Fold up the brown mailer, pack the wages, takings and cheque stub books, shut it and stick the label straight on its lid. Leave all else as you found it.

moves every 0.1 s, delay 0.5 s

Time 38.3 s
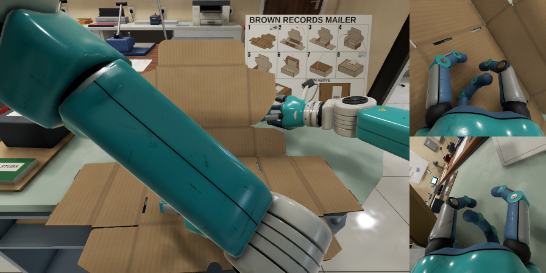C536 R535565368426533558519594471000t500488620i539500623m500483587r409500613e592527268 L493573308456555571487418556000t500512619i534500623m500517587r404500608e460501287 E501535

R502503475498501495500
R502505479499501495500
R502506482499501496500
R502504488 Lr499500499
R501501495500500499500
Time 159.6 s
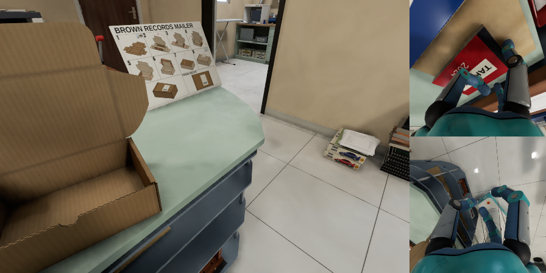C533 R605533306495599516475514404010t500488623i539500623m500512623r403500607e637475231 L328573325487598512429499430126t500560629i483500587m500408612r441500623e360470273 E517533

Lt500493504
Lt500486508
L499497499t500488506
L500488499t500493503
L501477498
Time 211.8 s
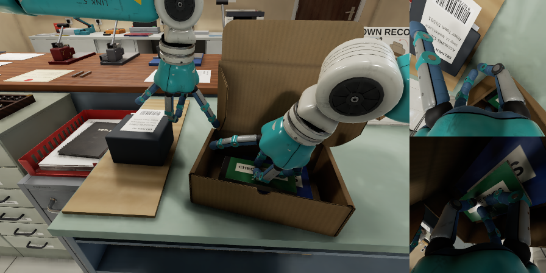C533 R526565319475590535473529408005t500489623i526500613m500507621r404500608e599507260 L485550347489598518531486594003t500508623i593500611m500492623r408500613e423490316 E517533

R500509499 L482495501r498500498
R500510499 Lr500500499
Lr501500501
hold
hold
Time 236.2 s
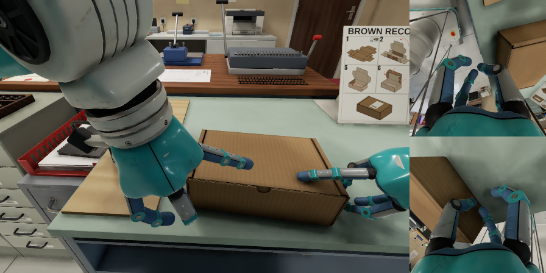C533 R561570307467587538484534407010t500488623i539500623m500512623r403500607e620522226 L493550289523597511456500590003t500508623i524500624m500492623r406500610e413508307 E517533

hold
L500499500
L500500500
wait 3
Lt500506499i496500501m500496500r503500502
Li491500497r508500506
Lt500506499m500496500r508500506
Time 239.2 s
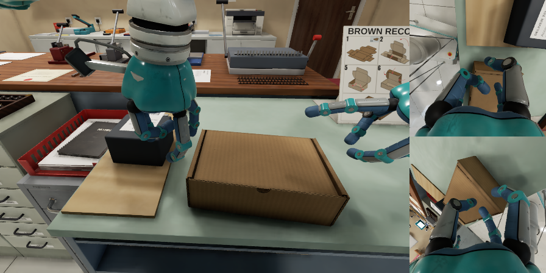C533 R557542314460583538465524410010t500488623i539500623m500512623r405500608e620514236 L481541314477597510427476564036t500525623i483500588m500475623r441500624e422485317 E517533

Le502493500
R500499499501500500500 L499498499
hold
hold
B500500499
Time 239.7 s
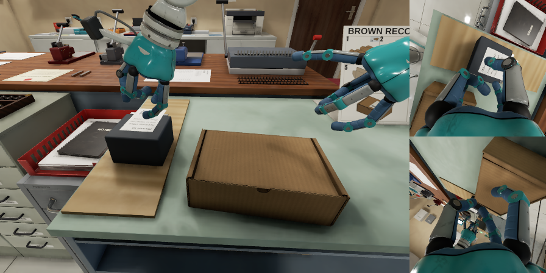C533 R550536328448575541437499422010t500488623i539500623m500512623r405500608e612516244 L467538337452587507422454542036t500525623i483500587m500475623r447500623e425470318 E517533

B500500492
B500500479
R501498498 L501499499 B500500463
B500499450
B500497441
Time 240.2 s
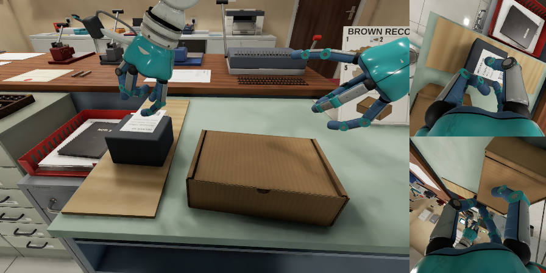C533 R550536328448574542437500422010t500488623i539500623m500512623r405500608e611517243 L467538338452587508422453542036t500525623i483500587m500475623r447500623e425470318 E517533

L501499500 B500495435
R501499500 B500493432
R501499499 B501490432
B501488436
B501485446
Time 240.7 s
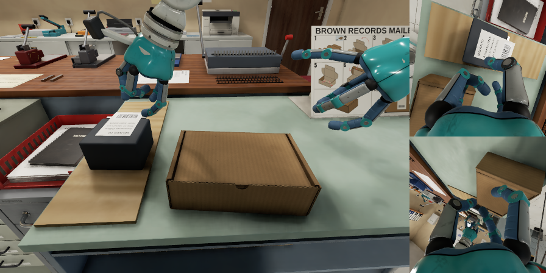C533 R551536328448574542437500422010t500488623i539500623m500512623r405500608e612517244 L467538338452587508422453542036t500525623i483500587m500475623r447500623e425470319 E517533

B501483453
B502481466
R500499501 B502479481
R499499500
hold
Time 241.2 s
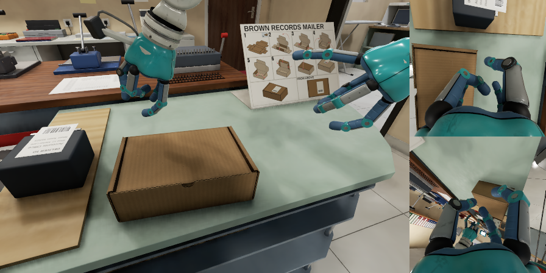C533 R551536328448574542437500422010t500488623i539500623m500512623r405500608e612517243 L467538338452587508422453542036t500525623i483500587m500475623r447500623e425470318 E517533

L499498498
R500499500
hold
hold
hold
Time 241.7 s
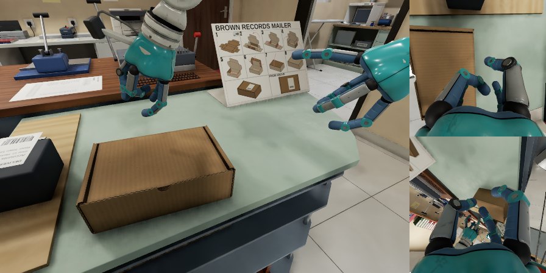C533 R551536328448574542437500422010t500488623i539500623m500512623r405500608e612517243 L467538338452587508422453542036t500525623i483500587m500475623r447500623e426470318 E517533

hold
L479501508500494504500 B500500500
L459504515499488508500
L453507515499482512500e496497500
L455509512499478517500e509493501
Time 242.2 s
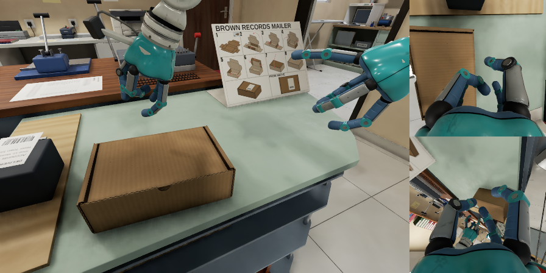C533 R550536328448574542437500422010t500488623i539500623m500512623r405500608e612517243 L467538338452587508422453542036t500525623i483500587m500475623r447500623e425470318 E517533

L461510509500477519500e519498502
L461514506501477521500e523506501
L462517502502478522500e523517500
L463520498503480522500e521526499
L464523494503484519500
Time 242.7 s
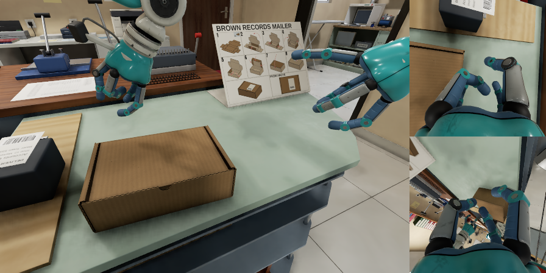C533 R550536328448574542437500422010t500488623i539500623m500512623r405500608e612517243 L448541343437577492424440524036t500525623i483500587m500475623r447500623e424469318 E517533

R500498499 L466524491503489516500
L479515493501494509500
L493504497
hold
hold
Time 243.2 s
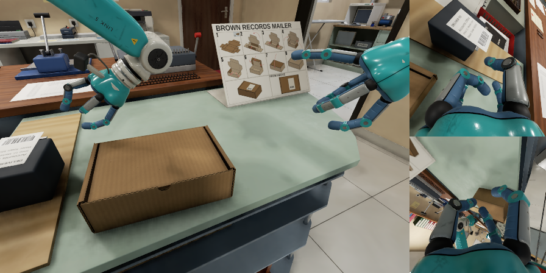C533 R550536328448574542437500422010t500488623i539500623m500512623r405500608e611517243 L427551343420549465450414495036t500525623i483500587m500475623r447500623e434479318 E517533

L490501498
L481503497
L481502495
L485500494
L488499493
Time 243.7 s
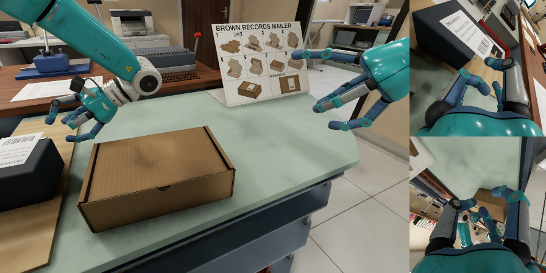C533 R551536328448574542437500422010t500488623i539500623m500512623r405500608e612517243 L421556342418543461457410491036t500525623i483500587m500475623r447500623e434485317 E517533

L488498493501499500500
L492498495
hold
hold
hold
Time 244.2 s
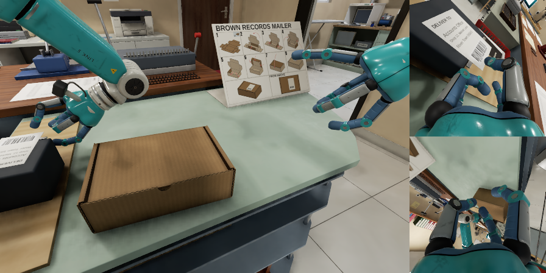C533 R551536328448574542437500422010t500488623i539500623m500512623r405500608e612517243 L412557339418543461457410491036t500525623i483500587m500475623r447500623e427483317 E517533

L499499499t500492500m500508500
Lt500482498m500511499
Lt500480495m500515495
Lt500478491m500516493
Lt500483491m500515492
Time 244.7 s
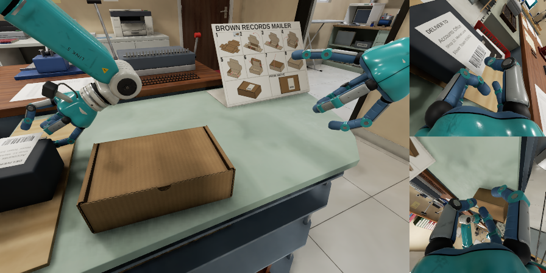C533 R551536328448574542437500422010t500488623i539500623m500512623r405500608e612517243 L411557338419543461457410490036t500524623i483500587m500475623r447500623e425482317 E517533

Lt500481488m500513493
Lt500480488m500513493
Lt500480487m500514492
Lt500479485
Lt500480484
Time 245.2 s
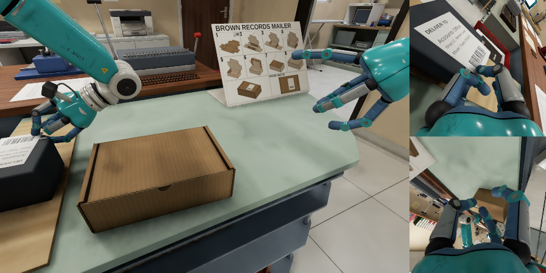C533 R551536328448574542437500422010t500488623i539500623m500512623r405500608e612517243 L410557338419543461457410490000t500503619i483500587m500491619r447500623e425482317 E517533

hold
Lm500516490
L501501499
L501497499
L501492499
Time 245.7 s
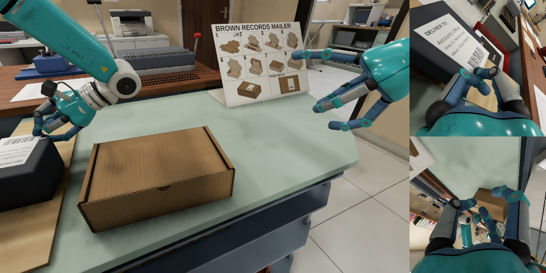C533 R551536328448574542437500422010t500488623i539500623m500512623r405500608e612517243 L410556338418543461458410490000t500499620i483500587m500490620r447500623e424481318 E517533

L501486498
L502481497
L502477496t500483485
L502475496t500482485
L501472498
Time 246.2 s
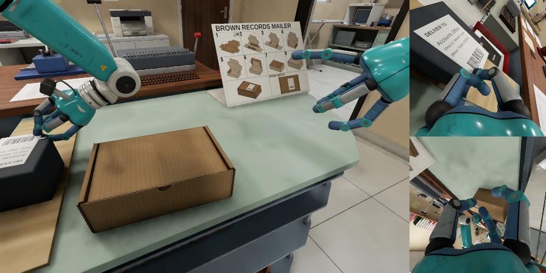C533 R551536328448574542437500422010t500488623i539500623m500512623r405500608e612517243 L410555338419543461457410490000t500496618i483500587m500488621r447500623e424480317 E517533

L500472499t500482485
L499481499m500519488
hold
hold
hold
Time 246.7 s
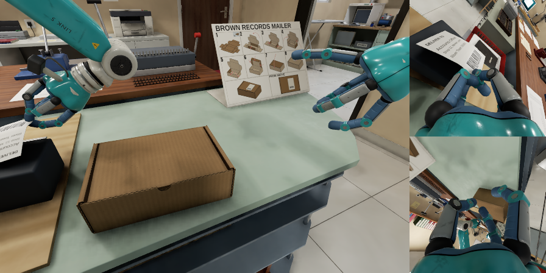C533 R551536328448574542437500422010t500488623i539500623m500512623r405500608e612517243 L411543337419543461457410490000t500495618i483500586m500487621r447500623e420469318 E517533

L511496495492505491500
R500498498500501500500 L521494490484510482500
R501498497500502500500 L524492488481511479500
R501499497 L523491488482511479500
R500499498500501500500 L522490488483511479500
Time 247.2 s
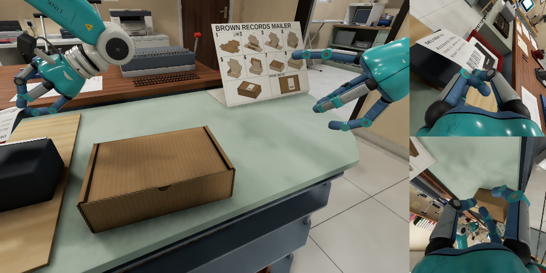C533 R551536328448574542437500422010t500488623i539500623m500512623r405500608e612517243 L411538336419544461455411492000t500494618i483500586m500487622r447500623e419466317 E517533

R500498498500501500500 L522488488483512478500
R501498497500502500500 L522488487483512478500
L521489487484511477500
R500499498500501500500 L520490488485510476500
R500499498500501500500 L519491488486510476500
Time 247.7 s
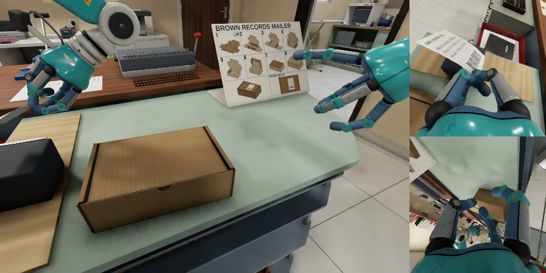C533 R551536327449574543435500424010t500488623i539500623m500512623r405500608e612517242 L425534330432561460427439532000t500494618i483500586m500487622r447500623e415461316 E517533

R501499498500501500500 L519492488488511475500
R501499498500502500500 L519492489489511474500
R500499498 L518494491490510474500e487499495
R500499498500501500500 L518495493492510474500
R500499498500501500500 L520496495494510473500
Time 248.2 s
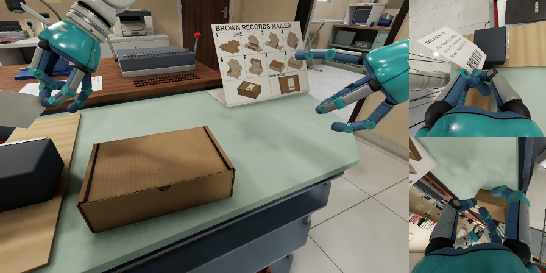C533 R551536326450574544434500425010t500488623i539500623m500512623r405500608e613518242 L436530325450573453420483558000t500494618i483500586m500487622r447500623e409458314 E517533

R500499498500501500500 L520497496496510472500
R500499499500501500500 L520498497497511472500
R500499499500502500500 L520498499499511472500
L522496501501511472500
R500499499500501500500 L522493501503511472500
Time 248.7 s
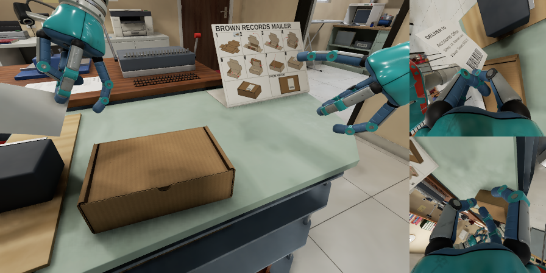C533 R552537326451574545432500427010t500488623i539500623m500512623r405500608e613518241 L447528320480583447438531572000t500494618i483500586m500487622r447500623e401458311 E517533

R500500499501501500500 L523490502505511472500
R500500499501501500500 L524487503506511473500
R500500500500502500500 L526483503508511473500
L527482504510511474500
R499500500500501500500 L526484504511512475500
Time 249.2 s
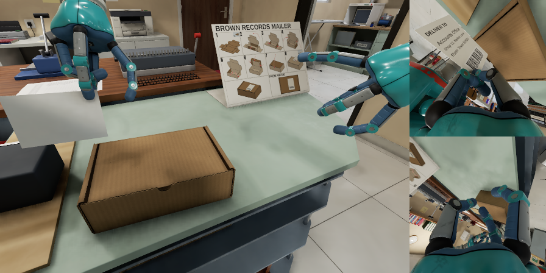C533 R552537325452574547430500429010t500488623i539500623m500512623r405500608e613518240 L461526320517584448483554582000t500494618i483500586m500487622r447500623e395463309 E517533

R500501501500501500500 L527486503511512475500
R500501501500501500500 L529488501512512475500
R499500501 L530490501514512476500e503511502
R499500501 L530493500515511477500
R500500501500501500500 L530496498515511477500
